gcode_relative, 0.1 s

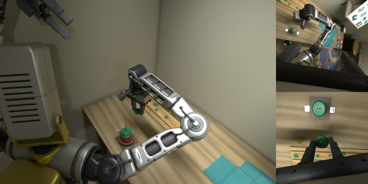R 367 -214 162, 1 -1 -100, 38 93 0, 37. L 226 -44 581, 1 -71 -70, -54 -60 59, 110. Base. Camera -181 -378 754, 73 22 -64, 29 -96 0

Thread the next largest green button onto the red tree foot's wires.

T1 G91 G1 X-14.5 Y7.6 Z0.1 A0.1 B0.0 C0.8 S30.8
